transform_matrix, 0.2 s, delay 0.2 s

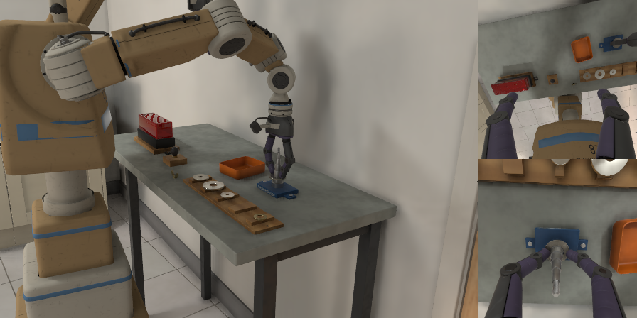R 503 -207 55, 0 0 -100, -12 99 0, 26, tips 0 -21 146, 0 22 147. L 401 81 345, 0 0 -100, 0 -100 0, 126, tips 0 75 146, 0 -74 147. Base. Camera -38 -1162 437, 39 87 -31, 91 -41 1
right matrix: -0.992 -0.123 -0.003 0.503 -0.123 0.992 0.001 -0.207 0.003 0.002 -1.000 0.055; gripper: 0.026; thumb: 0.000 -0.021 0.146; index: 0.000 0.022 0.147
left matrix: 1.000 0.000 -0.003 0.401 0.000 -1.000 0.002 0.081 -0.003 -0.002 -1.000 0.345; gripper: 0.126; thumb: 0.000 0.075 0.146; index: 0.000 -0.074 0.147
base: 0.000 0.000 0.000

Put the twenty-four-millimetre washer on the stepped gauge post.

right matrix: -0.992 -0.123 -0.004 0.503 -0.123 0.992 0.002 -0.207 0.004 0.003 -1.000 0.046; gripper: 0.011; thumb: 0.000 -0.011 0.143; index: 0.000 0.007 0.141
left matrix: 1.000 0.000 -0.002 0.401 0.000 -1.000 0.002 0.081 -0.002 -0.002 -1.000 0.345
